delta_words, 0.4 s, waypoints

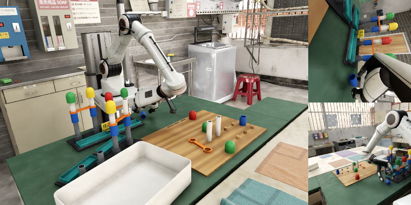R -81 454 1121, -13 70 70, -99 -8 -10, 29, tips 21 32 176, 22 101 178, 9 62 105, -14 57 94, -31 56 85. Base. Camera 1317, -2 34 94, 100 6 0

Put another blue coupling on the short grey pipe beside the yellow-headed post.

R left 2 down 20 tipaway 0 open 1t500500500i500500500m500500500r500501500l500500501 B500500500
